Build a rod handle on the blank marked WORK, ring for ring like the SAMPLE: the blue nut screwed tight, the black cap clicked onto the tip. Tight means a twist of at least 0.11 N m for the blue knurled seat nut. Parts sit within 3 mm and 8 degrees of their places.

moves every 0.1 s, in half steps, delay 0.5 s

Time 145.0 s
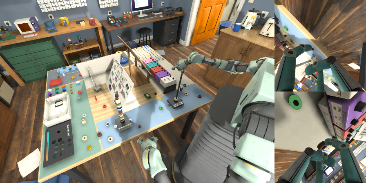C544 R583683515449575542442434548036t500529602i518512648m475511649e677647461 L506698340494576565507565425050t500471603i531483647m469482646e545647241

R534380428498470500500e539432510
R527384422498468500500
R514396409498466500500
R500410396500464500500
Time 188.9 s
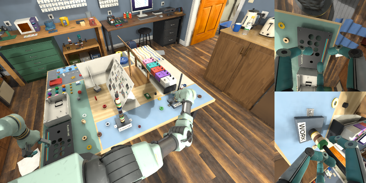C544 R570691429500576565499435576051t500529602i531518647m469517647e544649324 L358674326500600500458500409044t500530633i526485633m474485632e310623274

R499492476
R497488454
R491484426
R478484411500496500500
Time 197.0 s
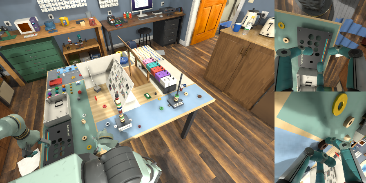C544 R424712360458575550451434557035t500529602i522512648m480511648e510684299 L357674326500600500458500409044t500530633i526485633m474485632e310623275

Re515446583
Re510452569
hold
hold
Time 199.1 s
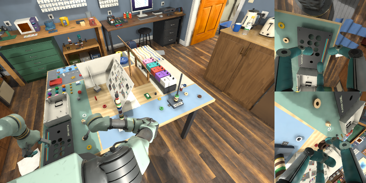C544 R418676368458576550452434558035t500529602i522512648m480511647e507657343 L357675326500600499458500409044t500530633i526485633m474485632e310623275

R474366536e455390547
R478366537e460394537
R491370543500502500500e474402528
R519384555500504500500e497420516
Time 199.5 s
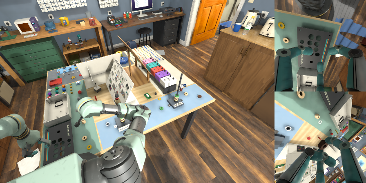C544 R412651376458575551452434558035t500529602i522512648m480511647e495638359 L357675326500600499458500409044t500530633i526485633m474485632e310623275

R550406565500506500500e529446508
R585442573500508500500e558482498
R607476572500508502500e575510489
R618502569500508502500e583534481
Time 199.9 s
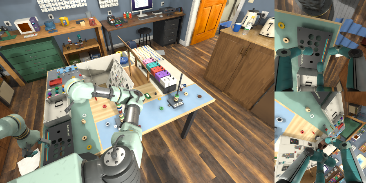C544 R407628382459576551452435559035t500529602i522512648m480511647e489618366 L357675326500600499458500409044t500530633i526485633m474485632e310623275

R620514565502508500500e585542475
R620520563502510500500e578544471
R620522563502510500500e572538469
R620522563500508500500e568536468
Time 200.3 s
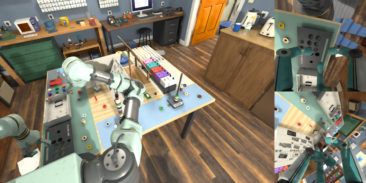C544 R416614394461576552455435561035t500529602i522512648m480511647e497612367 L357675326500600500458500409044t500530633i526485633m474485632e310623275

R620522563500508500500e566532466
R620522563500508500500e554530469
R620522563502510500500e550526469
R620522563502510498500e542522471
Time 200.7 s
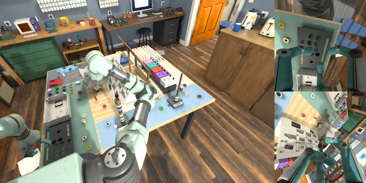C544 R434616404463575554457434562035t500529602i522512648m480511647e509616363 L358674326500600500458500409044t500530633i526485633m474485632e310623275

R620520561502508498500e537514476
R620520561500508498500e529514478
R620522561500508500500e523510483
R618522561500508500500e513508489
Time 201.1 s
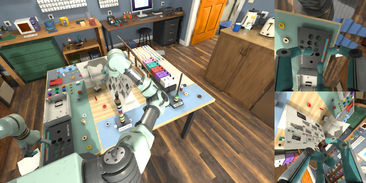C544 R455620416465576555461434564035t500529602i522512648m480511647e521622357 L358674326500600500458500409044t500530633i526485633m474485632e310623275

R618522561502508500500
R618522561502510500500
R618520561502510500500
R620518559502510498500
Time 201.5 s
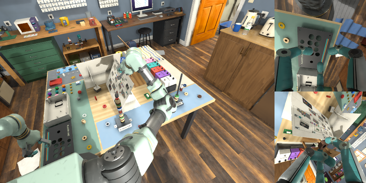C544 R479625429469576557464435567035t500529602i522512648m480511647e530625351 L358674326500600500458500409044t500530633i526485633m474485632e310623275

R622518557502510498500
R623516544500510498500
R626512530500512500500
R631504506502514500500
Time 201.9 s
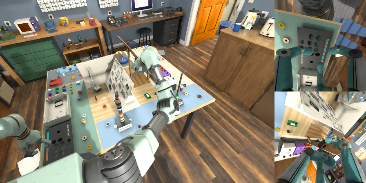C544 R497629438470576558467435568035t500529602i522512648m480511647e532626350 L358675326500600499458500409044t500530633i526485633m474485632e310623275

R631496484502514500500
R628490458502516498500
R623484440500516498500
R616482427500516498500
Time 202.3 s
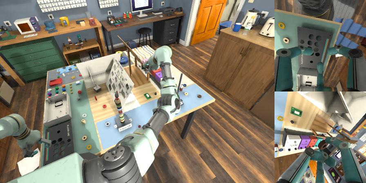C544 R518633449474576560470435570035t500529602i522512648m480511647e532621351 L358674326500600500458500409044t500530633i526485633m474485632e310623275

R609480421500516500500e565498442
R598480426500514500500e557496442
R584482433500512500500
R563486448500510500500
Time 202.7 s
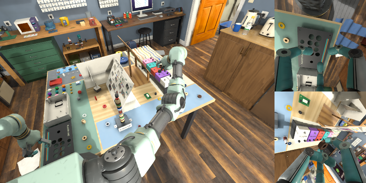C544 R541634449478575562476434572035t500529602i522512648m480511647e538617349 L358674326500600499458500409044t500530633i526485633m474485632e310623275

R542492463
R525498476500504500500
R515500485
R507502490 L500498498
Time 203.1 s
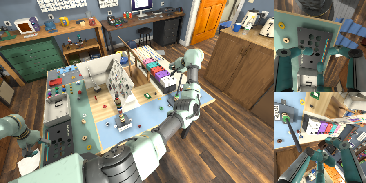C544 R563631435485576564483434574035t500529602i522512648m480511647e552616335 L358674326500600500458500409044t500530633i526485633m474485632e310623275

R502502492
R500504494
R498504494
R498504494
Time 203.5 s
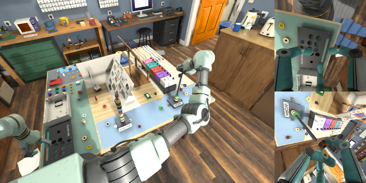C544 R570630430488575565486434574035t500529602i522512648m480511647e556615332 L358674326500600499458500409044t500530633i526485633m474485632e310623275

R498502494
R498502496
R500502496
hold
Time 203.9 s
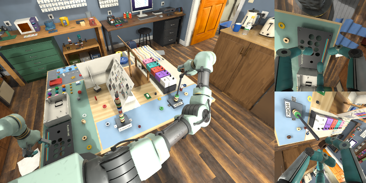C544 R571631429488575565486434574035t500529602i522512648m480511647e556616331 L358674326500600499458500409044t500530633i526485633m474485632e310623275

hold
hold
hold
hold
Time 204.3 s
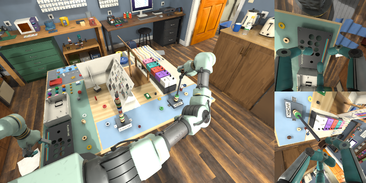C544 R571632429488576564486434574035t500529602i522512648m480511647e556617331 L358674326500600499458500409044t500530633i526485633m474485632e310623275

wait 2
R496496492 L498498496
R494496492
L496498496
hold
R498496494
hold
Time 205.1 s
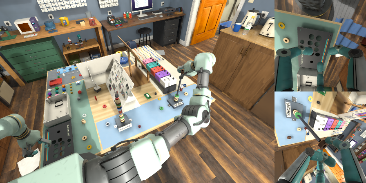C544 R571632429488576564486434574035t500529602i522512648m480511647e556617331 L358674326500600499458500409044t500530633i526485633m474485632e310623275

hold
R500506494
R502514494
R502524494
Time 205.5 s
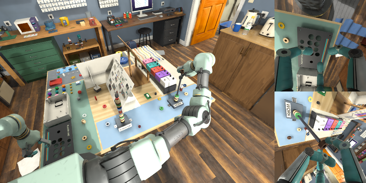C544 R571632429488576564486434574035t500529602i522512648m480511647e556617330 L357674326500600499458500409044t500530633i526485633m474485632e310623274

R502526496
R500536496
R498548496
R498566496
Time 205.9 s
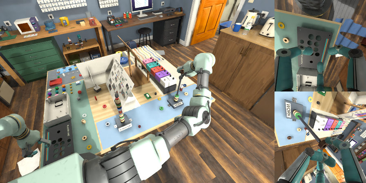C544 R571633429488576564486434574035t500529602i522512648m480511647e556617330 L357674326500600499458500409044t500530633i526485633m474485632e310623274

R498584496
R498600496
R498610496
R500616496
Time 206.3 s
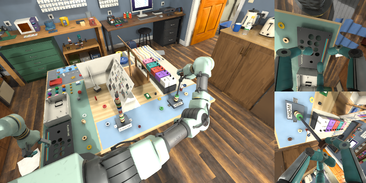C544 R571640429488576564486434574035t500529602i522511648m480511647e556622329 L357674326500600499458500409044t500530633i526485633m474485632e310623274

R500616496
R498610496
R498600496
R498584494
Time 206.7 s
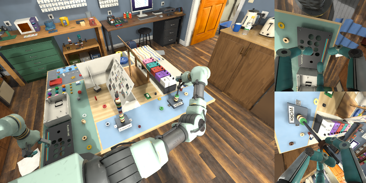C544 R571654429488576564486434574035t500529602i522511648m480511647e554629328 L357674326500600499458500409044t500530633i526485633m474485632e310623274

R498568496
R500548496
R498532496
R498516496
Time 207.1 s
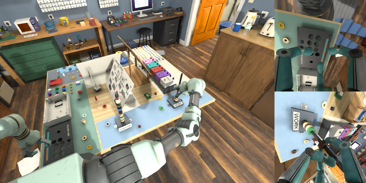C544 R571676429488576564486434574035t500529602i522511648m480511647e549640326 L357674326500600499458500409044t500530633i526485633m474485632e310623274

hold
hold
hold
hold
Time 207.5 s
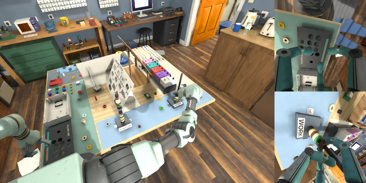C544 R571686428488576564486434574035t500529602i522511648m480511647e547643327 L357674326500600499458500409044t500530633i526485633m474485632e310623274

hold
R500498498
hold
hold
hold
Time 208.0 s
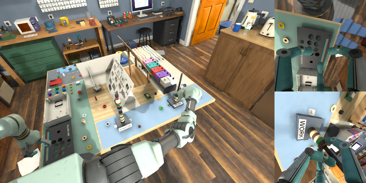C544 R571688428488575565486434574035t500529602i522511648m480511647e546644327 L357674326500600499458500409044t500530633i526485633m474485632e310623274

Ri505503500m495503500
Ri504502499m496502499
Ri504502499m496502499
Ri505503500m495503500
Ri505504500m494504501
Rm494504500
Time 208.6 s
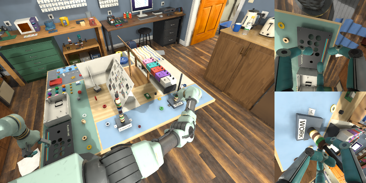C544 R571688428488575565486434574035t500529602i522512648m480511647e546643327 L357674326500600499458500409044t500530633i526485633m474485632e310623274

Ri502502499
hold
hold
Rm499501500
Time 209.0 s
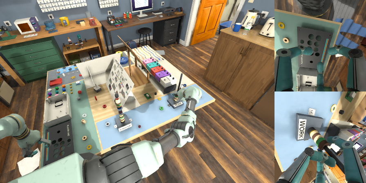C544 R571688429488576564486434574044t500529602i528515648m474514647e546643327 L357674326500600499458500409044t500530633i526485633m474485632e310623275

hold
hold
hold
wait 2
R498494496
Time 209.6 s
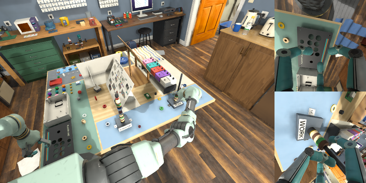C544 R571688429488576564486434574051t500529602i531517647m469518647e546643327 L357674326500600499458500409044t500530633i526485633m474485632e310623274

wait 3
R503492480 L516506503500494500500
R506488464 L535518508500488500500
R509486445e521524449 L559530514500480500500
R510486437 L575540519500474500500
R508486439 L592550526502468500500
R507486449 L602556530502464500500e574544568
R504490468 L610560531502462500500e584550567
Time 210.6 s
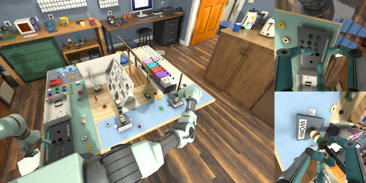C544 R571688427488576564486434574051t500529602i531517647m469518647e546644327 L359675326500600499460500408044t500530633i526485633m474485632e310623275

L612560533500462500500e592550564
L612560533500462500500e596548560
L608558531502462500500e597546552
L598554528502466500500
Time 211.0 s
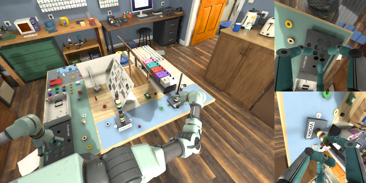C544 R573686417488576565486434574051t500529602i531517647m469518647e551648316 L372683330500600499475499403044t500530633i526485633m474485632e317627283

L586544523502470500500
L565534516502478500500
L545522511502486500500
L526512506502492500500
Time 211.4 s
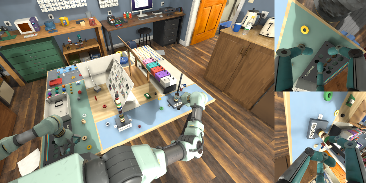C544 R574686415488576564486434574051t500529602i531517647m469518647e552649313 L394695337500600499501499400044t500530633i526485633m474485632e336637297

L514506503502494498500
L508502500
hold
hold
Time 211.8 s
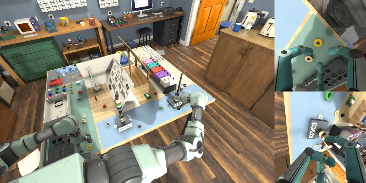C544 R574685415488576564486434574051t500529602i531517647m469518647e552649312 L406701341500600499515499401044t500530633i526485633m474485632e346641301

L500498498
hold
hold
hold
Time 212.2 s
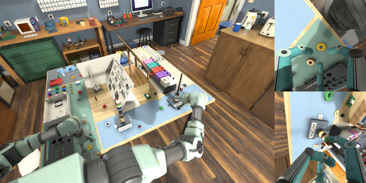C544 R574685415488576564486434574051t500529602i531517647m469518647e552649312 L409703342500600500518500402044t500530633i526485633m474485632e350643302

L498516496500500502500
L498534494
L498548494
L498548496500500500500
L498538496
L500528496
L500514498
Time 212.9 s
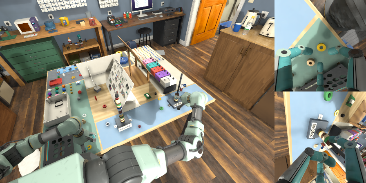C544 R574685415488576564486434574051t500529602i531517647m469518647e552649313 L408705342500600500518500402044t500530633i526485633m474485632e350643302

hold
hold
hold
hold
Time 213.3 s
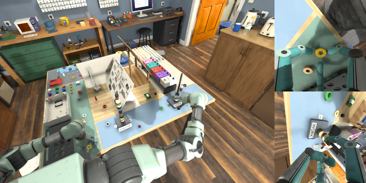C544 R574685415488576564486434574051t500529602i531517647m469518647e552649313 L408713341499600500518500402044t500530633i526485633m474485632e352649299

Lt500494500i496502500m503502500
Lt500493500m504502500
Li495502500m504502500
Lt500496500i496502500m504502500
Li496503500m504503500
Lt500497500i496503500m504503500
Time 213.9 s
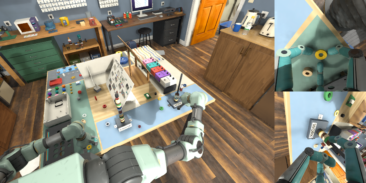C544 R574685415488576564486434574051t500529602i531517647m469518647e552649313 L408714342499600500518500402044t500530633i526485633m474485632e352649299

Lt500497499i496503500m504502500
Lt500497499i499500500m504502500
Lt500500499i498501499m502501499
Lt500498498i495503496m505503496
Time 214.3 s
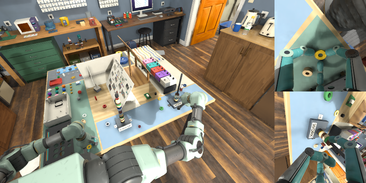C544 R574685415488576564486434574051t500529602i531517647m469518647e552649313 L408714342499600500518500402033t500523633i521488633m478487632e352649299

Lm504503497
Lm504502498
Lm504502498
Lt500497498i494503497m505502497
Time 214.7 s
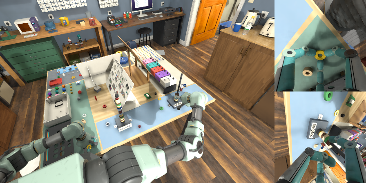C544 R574685415488576564486434574051t500529602i531517647m469518647e552649313 L408714342499600500518500402026t500521633i519490633m482489633e352649299

Lm505503497
hold
hold
Re512484497
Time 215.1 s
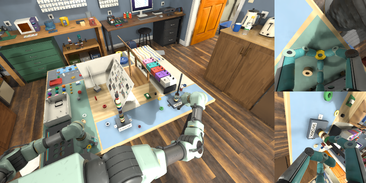C544 R574685415488576564486434574051t500529602i531517647m469518647e552649313 L408714342499600500518500402026t500521632i518490632m482490632e352649299

Re525468490 Le506508498
Re537454488
Re537448490
Re532450494 Lt500496498
Li493503496m506504496
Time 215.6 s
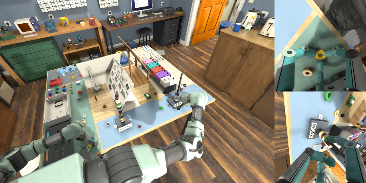C544 R574685415488576564486434574051t500529602i531517647m469518647e552649313 L408714342499600500518500402026t500521632i518491632m482490632e352649299

hold
hold
hold
R479496487500498500500 L496480496
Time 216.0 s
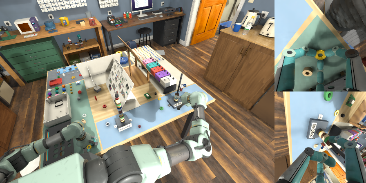C544 R574685415488576564486435574051t500529602i531517647m469518647e558643310 L408714342499600500518500402026t500521632i518491632m482490632e353650299

R458498475500494500500 L492458495
R433500460500488500500 L475438488
R417500449500484500500 L454428477
R398502440500480500500 L428428464
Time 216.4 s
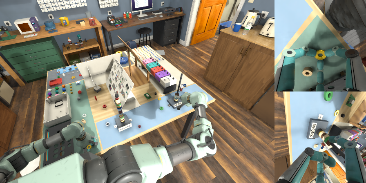C544 R574685415488576564486435574051t500529602i531517647m469518647e560638309 L408714342500600500518500402025t500521632i518491632m482490632e353650299

R384502433500478500500 L409430456
R377504429500478502500 L395442448e401460452
R375504428500478502500 L390456445e404470438
R377504429500476502500 L394472446e414482431
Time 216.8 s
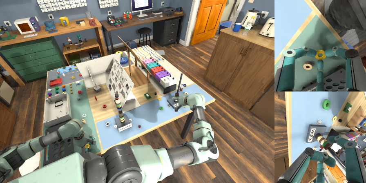C544 R566686411486576564483435574051t500529602i531517647m469518647e561640305 L406707341499600500518500402025t500521632i518491632m482490632e350647300

R377502429500476500500 L405484454
R377504429500476500500 L426494463
R377504429500476500500 L444498471
R378504431500476502500 L467498482
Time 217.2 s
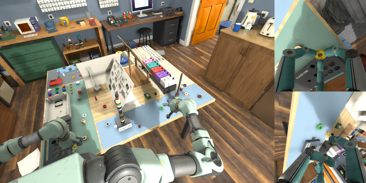C544 R544687398477576561473435571051t500529602i531517647m469518647e562645292 L388696332500600500518500402025t500521632i518491632m482490632e330637292

R378504431500476502500e485524485
R377504429500478502500e481528491
R376504432500478500500e478530497 Lm505505496
R374504434500476500500e476530507
